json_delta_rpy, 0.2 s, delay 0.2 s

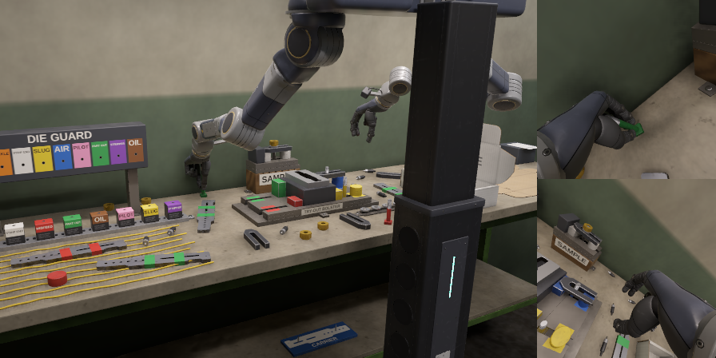R 432 -220 218, 15 0 -99, 99 0 15, 53, tips 15 13 124, 24 80 125, 7 81 125, -10 40 66, -21 39 60. L 685 256 42, 0 0 -100, -99 11 0, 5, tips 15 -32 125, 24 -53 126, 7 -52 126, -10 -40 66, -21 -39 60. Base. Camera -849 816 518, 85 -45 -27, -47 -88 1

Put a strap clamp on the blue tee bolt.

{"left": {"position": {"x": -0.6, "y": -0.2, "z": 15.0}, "grip": 0.00, "index": {"index_x": -0.7, "index_y": 4.1, "index_z": -0.4}, "middle": {"middle_x": 0.3, "middle_y": 1.4, "middle_z": 0.8}, "ring": {"ring_x": 0.0, "ring_y": 0.0, "ring_z": -2.4}, "little": {"little_x": 0.0, "little_y": -1.0, "little_z": -1.8}}}
